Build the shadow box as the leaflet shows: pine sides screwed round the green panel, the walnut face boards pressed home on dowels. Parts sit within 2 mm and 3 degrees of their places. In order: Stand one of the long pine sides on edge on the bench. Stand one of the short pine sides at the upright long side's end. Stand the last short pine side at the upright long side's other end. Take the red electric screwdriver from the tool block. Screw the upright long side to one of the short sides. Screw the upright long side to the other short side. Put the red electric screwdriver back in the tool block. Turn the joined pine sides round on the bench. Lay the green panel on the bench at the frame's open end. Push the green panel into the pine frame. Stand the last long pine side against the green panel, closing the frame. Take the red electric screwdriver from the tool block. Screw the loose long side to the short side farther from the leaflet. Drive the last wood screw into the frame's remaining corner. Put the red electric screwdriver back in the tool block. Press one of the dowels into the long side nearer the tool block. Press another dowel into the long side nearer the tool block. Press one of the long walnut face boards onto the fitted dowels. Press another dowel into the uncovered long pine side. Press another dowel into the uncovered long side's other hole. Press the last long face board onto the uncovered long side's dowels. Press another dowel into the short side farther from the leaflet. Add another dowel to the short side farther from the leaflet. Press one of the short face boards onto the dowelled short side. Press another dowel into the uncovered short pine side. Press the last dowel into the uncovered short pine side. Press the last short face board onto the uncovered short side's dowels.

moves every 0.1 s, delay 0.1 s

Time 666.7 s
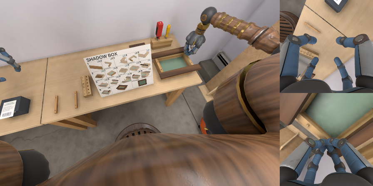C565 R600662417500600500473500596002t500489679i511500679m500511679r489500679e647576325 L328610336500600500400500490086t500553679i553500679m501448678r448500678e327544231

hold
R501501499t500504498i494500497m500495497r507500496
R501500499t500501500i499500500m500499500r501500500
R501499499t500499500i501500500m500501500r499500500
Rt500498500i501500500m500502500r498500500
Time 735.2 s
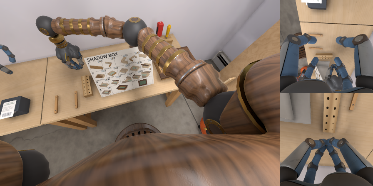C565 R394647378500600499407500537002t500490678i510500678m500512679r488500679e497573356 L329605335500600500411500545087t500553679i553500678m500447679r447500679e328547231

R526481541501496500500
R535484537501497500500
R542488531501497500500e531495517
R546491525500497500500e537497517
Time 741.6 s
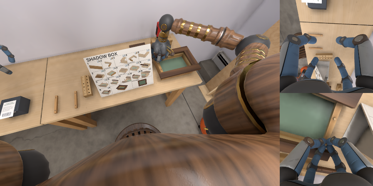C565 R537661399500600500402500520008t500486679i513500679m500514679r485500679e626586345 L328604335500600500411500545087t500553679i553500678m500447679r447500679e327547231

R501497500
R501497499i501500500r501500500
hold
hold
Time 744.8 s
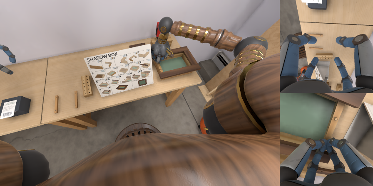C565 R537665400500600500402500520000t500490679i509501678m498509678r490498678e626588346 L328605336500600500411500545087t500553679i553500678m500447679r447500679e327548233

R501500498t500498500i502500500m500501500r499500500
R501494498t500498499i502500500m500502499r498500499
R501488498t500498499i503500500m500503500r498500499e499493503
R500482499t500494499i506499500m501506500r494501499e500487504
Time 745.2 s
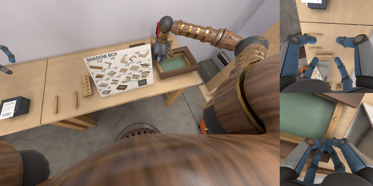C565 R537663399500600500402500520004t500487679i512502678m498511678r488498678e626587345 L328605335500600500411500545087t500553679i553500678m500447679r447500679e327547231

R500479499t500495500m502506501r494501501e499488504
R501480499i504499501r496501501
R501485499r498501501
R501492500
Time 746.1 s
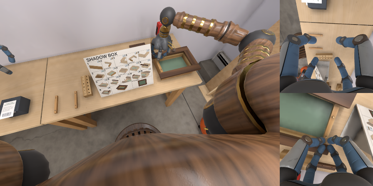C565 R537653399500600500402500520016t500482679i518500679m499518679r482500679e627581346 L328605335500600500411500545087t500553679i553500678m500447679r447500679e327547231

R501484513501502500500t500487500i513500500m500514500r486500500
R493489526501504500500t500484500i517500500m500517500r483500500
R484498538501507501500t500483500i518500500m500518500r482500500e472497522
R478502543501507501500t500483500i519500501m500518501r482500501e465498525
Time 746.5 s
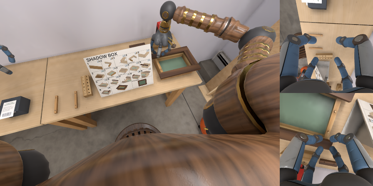C565 R534649408500600500403500525048t500465679i533500678m500533678r467500678e620578352 L328604335500600500411500545087t500553679i553500678m500447679r447500679e327547231

R475502541502507500500t500483500i519499501m500519501r482500501e463499524
R471502538502506500500t500486500i515500500m500516500r485500500e459499524
R468502536502505501500m500510500e458500522
R466501534502505501500
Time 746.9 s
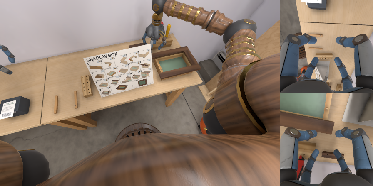C565 R523650426499600501406499534090t500445679i554500679m500554679r446500679e603577361 L328605335500600500411500545087t500553679i553500678m500447679r447500679e327547231

R465502532502505500500i502500500
R464502532502505500500
R464502532502504501500e449497515
R464502532503504501500
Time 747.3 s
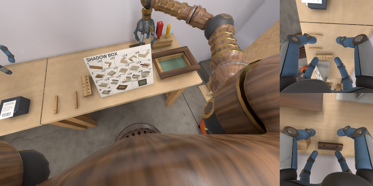C565 R507651441499600502409498541094t500443679i557500679m500557679r443500679e582577369 L328604335500600500411500545087t500553679i553500678m500447679r447500679e327547231

R465503532503505500500
R467510530502505500500
R471518526502504501500
R483525516
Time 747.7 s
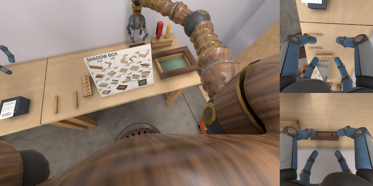C565 R494653454499600503412498547094t500443679i557500679m500557679r443500679e563577372 L328604335500600500411500545087t500553679i553500678m500447679r447500679e327547231

R494526506502501500500
R500517501502501500500
hold
hold
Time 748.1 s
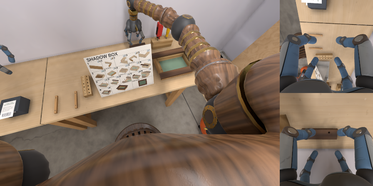C565 R489663458499600504413497549094t500443679i557500679m500557679r443500679e553581372 L329604335500600500411500545087t500553679i553500678m500447679r447500679e327547230

hold
R501508499e491502499
R501518499e488507498
R502524499e487511497
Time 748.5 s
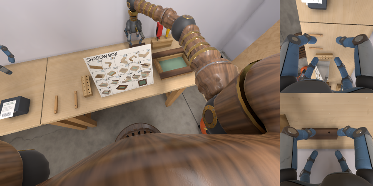C565 R489666459499600505413497549094t500443679i557500679m500557679r443500679e552583372 L328605335500600500411500545087t500553679i553500678m500447679r447500679e327547231

R501525499
R501522499
R501520498
R502516498
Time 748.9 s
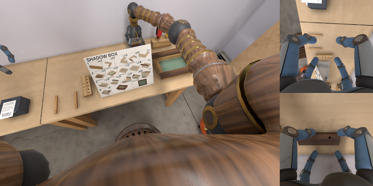C565 R489675459499600504413497549094t500443679i557500679m500557679r443500679e549586371 L329604335500600500411500545087t500553679i553500678m500447679r447500679e327547230

R501511499
R501505499
R501501498
hold
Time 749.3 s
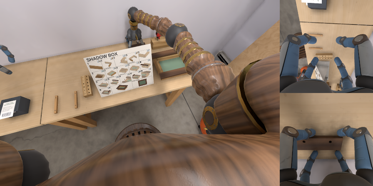C565 R489681459499600504413497549094t500443679i556500679m500557679r443500679e547589370 L329604335500600500411500545087t500553679i553500678m500447679r447500679e327547231

hold
Rt500505500i496500500m500495500r505500500
hold
Rt500505500i496500500m500495500r505500500
Rt500505500i496500500m500495500r505500500
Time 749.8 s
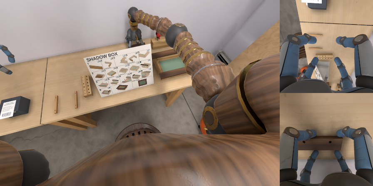C565 R489681459499600504413497549085t500448679i553500678m500552679r448500679e547589370 L329604335500600500411500545087t500553679i553500678m500447679r447500679e327547231

R502500499t500505500i496500500m500495500r505500500
Rt500505500i496500500m500495500r505500500
Rt500505500i496500500m500495500r505500500
Rt500505500i496500500m500495500r505500500
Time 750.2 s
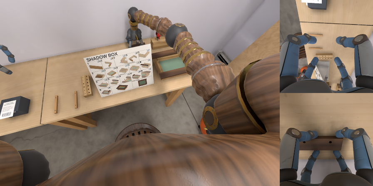C565 R489681459499600504413497549074t500453679i549500678m500547679r454500679e547589370 L329604335500600500411500545087t500553679i553500678m500447679r447500679e327547231

Rt500500499i496500501m500495500r500501500
Rt500501500i500500501m500499500r501500500
Rt500506498i494500498m500493497r508499497
Rt500512497i487501496m501486495r516499495
Rt500514495i481501493m501481493r520499493
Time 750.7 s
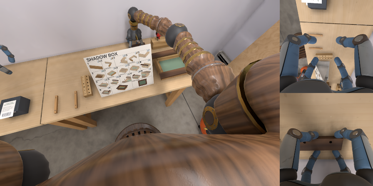C565 R489681459499600504413497549068t500455679i546499678m499543678r456501678e547589370 L329604335500600500411500545087t500553679i553500678m500447679r447500679e327547231

Rr519497494
Ri485504495m503485494r518495494
Ri486505495r517493493
Ri486506495m504485494
hold
Ri486507495m505486495r517492494
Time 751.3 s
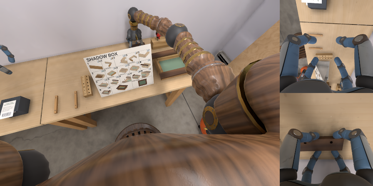C565 R489681459499600505413497549063t500457678i543497677m498540678r458503678e547589370 L329604335500600500411500545087t500553679i553500678m500447679r447500679e327547231

hold
Ri486508495r517490494
hold
R501499498
Ri486509495m506486494r517489493
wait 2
R501485498i486509495m508486495r517488493 Lt500505499i505500500m500495500r495500500
R502470498499501501500
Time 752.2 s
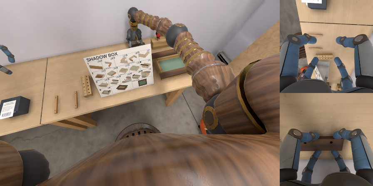C565 R489680458499600505413497549063t500457678i543498677m497540677r458502678e548588370 L329604335500600500411500545087t500553679i553500678m500447679r446500679e327547230

R503457497496504504500e505480504 Lt500504500
R503452494493507506500i486510495r517487493e504478504
R503453493491509508500e500483504
R503460492489510509500e497487502
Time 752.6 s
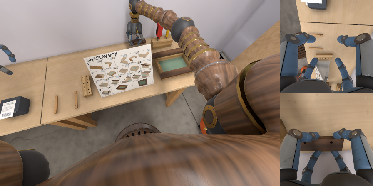C565 R489665457494600500416495554063t500457678i543498677m497540678r458502678e553582372 L329604335500600500411500545097t500558679i558500679m500442679r442500679e327547230

R504464491488511509500i486511495m509486495e496488502
R504464491488512510500e497489503 L503499500
R503463491488512510500 L513497505498498497500
R504464491488511510500i486512495m510486495 L524496511495495494500
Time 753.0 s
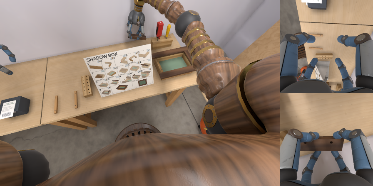C565 R489648454479597486427494568064t500457678i543498677m497540678r458502678e557577372 L329605335500600500411500545097t500558679i558500679m500442679r442500679e327547230

R504465491488511509500 L534496518492493491500e502501539
R504466491488511509500 L541496522491492489500e506489546
R504465491488511510500m511485494 L544495523490491488500e508485544
R505465490488511510500 L544494522490491488500e509493545
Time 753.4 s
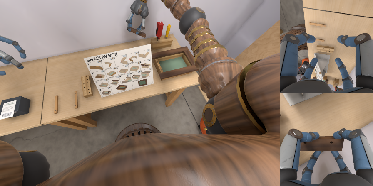C565 R490632450462589475441498581064t500457678i543499677m497541678r458502678e561574373 L343604342514599490408516536097t500558679i558500679m500442679r442500679e329545244

R504466489489511510500 L544494521491491488500e509502545
R504470488489511510500 L544495521491491487500e509511542
R504472487488511510500 L544495522491491487500e510513541
R504476486488511510500t499511496m512485494 L544496522491491488500e511514540
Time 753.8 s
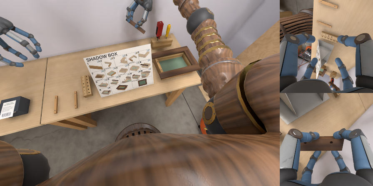C565 R490615445443576468458506591064t500457678i543499677m498540678r458502678e573576371 L365601352536591478410540516097t500558679i558500679m500442679r442500679e333545265

R504478486488511510500 L544496522491492488500e512516537
R505480485488511510500 L544496522491492487500e513517535
R505483483488511510500 L544496521491491487500e513517533
R505486482489511510500 L544496521491491488500e514518532
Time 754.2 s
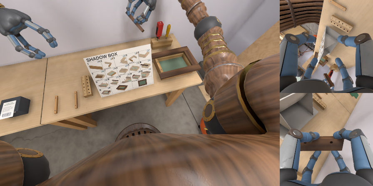C565 R491606439427561468473518595064t500457678i543498677m498541678r458502678e585585366 L385599362555578471418557497097t500558679i558500679m500442679r442500679e338551279

R505488481489511510500e525528485 L544497521491491488500e515522530
R505491480488511510500e524530482 L544497521491491487500e515528528
R504492480488511510500e521532480 L543496521491491487500e515527526
R504495479488511510500e520535477 L543497521491490488500e515524524
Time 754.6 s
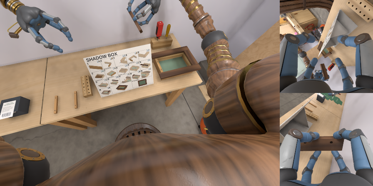C565 R492600431415544473486531594064t500457678i543498677m498541678r458502678e597599358 L404597372572562469431569478097t500558679i558500679m500442679r442500679e343561290

R504495478489511510500 L544497521491490488500e515522522
R504495478489511510500 L544496520491491487500e516528520
R504495478489511510500 L543496520491491487500e518540518
R504496478488511510500 L543497521491490487500e522551519
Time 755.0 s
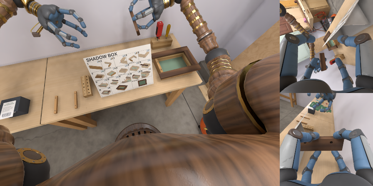C565 R493598422405527483497546589064t500457678i543498677m498541678r458502678e606615345 L424595382586543472449575458097t500558679i558500679m500442679r442500679e349573298

R504495478488511510500 L544497521491490487500e526556517
R504495477489511510500 L544498520491490487500e527552514
R503495477489511510500 L543497520491490488500e529548512
R503495478489511510500 L544497519491491488500e528540511
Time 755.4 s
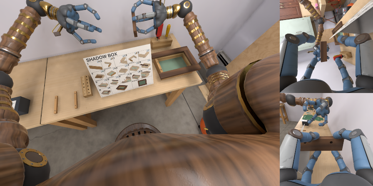C565 R494596415401513495504559581064t500457678i543498677m498541678r458502678e610627333 L442593391595525479467576443097t500558679i558500679m500442679r442500679e357590303

R502496481491509508500 L546498516492491489500e523530509
R502496485494506506500 L546498513494492490500e523528507
R501497491497503504500 L540498506497495494500e523526506
R500499497 L531500501499497497500
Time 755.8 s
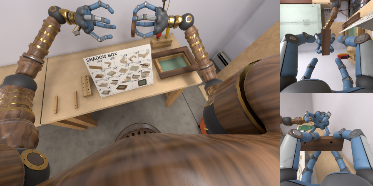C565 R495594408400501508507570571064t500457678i543498677m498541678r458502678e611639320 L462592399599507489487571431097t500558679i558500679m500442679r442500679e368605307

L517500499
hold
hold
hold
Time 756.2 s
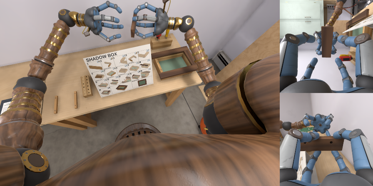C565 R495594407400500509506571571064t500457678i543498677m498541678r458502678e610640318 L470592400599505491490571430097t500558679i558500679m500442679r442500679e372610307

L500499498
hold
R499499499
hold
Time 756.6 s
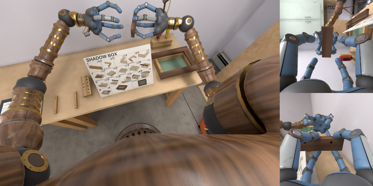C565 R495594407400500509506571571064t500457678i543498677m498541678r458502678e610640319 L470592400599505491490571430097t500558679i558500679m500442679r442500679e372610307

hold
R499499498
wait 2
L509499497
R499499499499500500500 L519500496502499501500
L526501496502498501500
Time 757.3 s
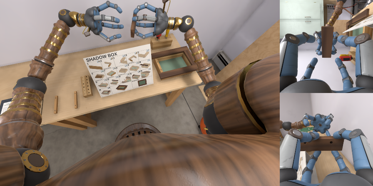C565 R495594407400500509506571571064t500457678i543498677m498541678r458502678e610640319 L473592399599505491490571430097t500558679i558500679m500442679r442500679e373610307

L528500496502498501500e506501505
R500499498 L527500496e507499506
L523500497e508501506
L518501497
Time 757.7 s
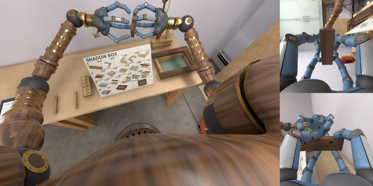C565 R495594407400500509506571570064t500457678i543498677m498541678r458502678e610640319 L484593398600507493490573432097t500558679i558500679m500442679r442500679e374611309

L513501497
L506499498
hold
hold
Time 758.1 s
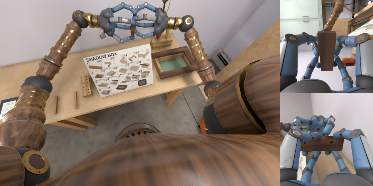C565 R495593407400500509506571570064t500457678i543498677m498541678r458502678e610639319 L490593398600507493491572432097t500558679i558500679m500442679r442500679e377612310

hold
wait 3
L498499499
hold
hold
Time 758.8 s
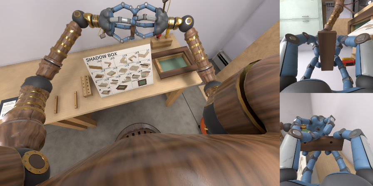C565 R495593407400500509506571570064t500457678i543498677m498541678r458502678e610640319 L490593398600507493491572432097t500558679i558500679m500442679r442500679e377612310

hold
Lt500494500i496500500m500505500r505500500
hold
Lt500494500i496500500m500505500r505500500
Lt500494500i496500500m500505500r505500500
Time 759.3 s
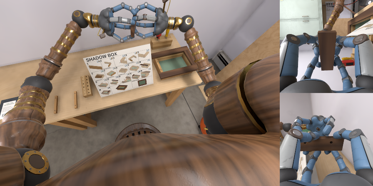C565 R495593407400500509506571570064t500457678i543498677m498541678r458502678e610640319 L490593398600507493491572432086t500552679i555500679m500447679r446500679e377612310

Lt500494500i496500500m500505500r505500500
Lt500494500i496500500m500505500r505500500
Lt500500499i496500501m500505500r505500500
Li496500500m500505500r505500500
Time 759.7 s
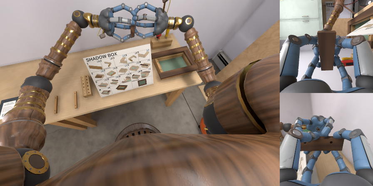C565 R495593407400500509506571570064t500457678i543498677m498540678r458502678e610639319 L490593398600507493491572432076t500547679i550500679m500453679r451501679e377612310

Lt500501500i495500500m500505500r500499500
Li495500500m500505500
Li495500500m500505500
Li495500500m499500500
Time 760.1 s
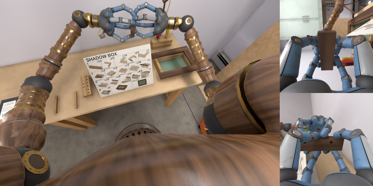C565 R495593407400500509506571570064t500457678i543498677m498541678r458502678e610639319 L490593398600507493491572432072t500549679i544500679m500458679r451501679e377612310

Li495500500
Lt500495498i496500498m500506498r507499498
Lt500490497i490500496m500514496r514499496
Lt500486495i483501493m500520492r521499493
Lt500486495i482502493m498519492r520499493
L499499498t500487496r517497494
